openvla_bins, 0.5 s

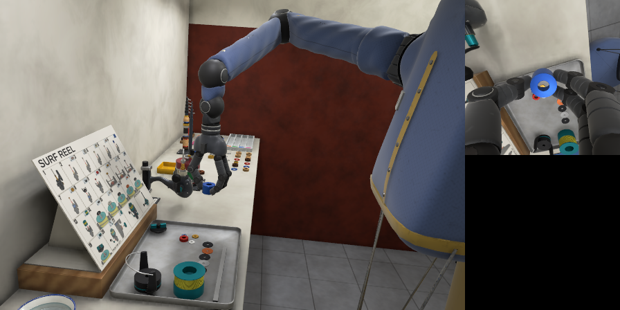R -79 101 1198, -6 96 28, 91 17 -39, 31, tips 0 -28 176, 15 26 178, -15 25 178. Base. Camera 578, 7 -96 -27

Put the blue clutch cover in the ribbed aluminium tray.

151 171 100 129 118 125 27 128 128 128 128 128 128 128 128 128 128 128 128
